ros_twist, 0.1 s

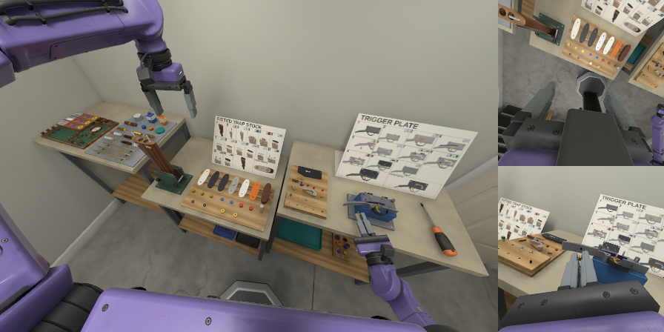R 413 -375 941, 100 7 0, 7 -90 42, 8. L 545 263 1257, 0 0 -100, 0 -100 0, 94. Base. Camera 127 7 1529, 64 6 -77, 9 -100 0

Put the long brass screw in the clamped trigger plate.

right_twist: {linear: {x: 0.099, y: -0.001, z: 0.004}, angular: {x: 0.00, y: 0.00, z: 0.00}}
right_gripper: {position: 0.000}
left_twist: {linear: {x: 0.000, y: 0.000, z: 0.000}, angular: {x: 0.00, y: 0.00, z: 0.00}}
left_gripper: {position: 0.094}
cmd_vel: {linear: {x: 0.000, y: 0.000}, angular: {z: 0.00}}
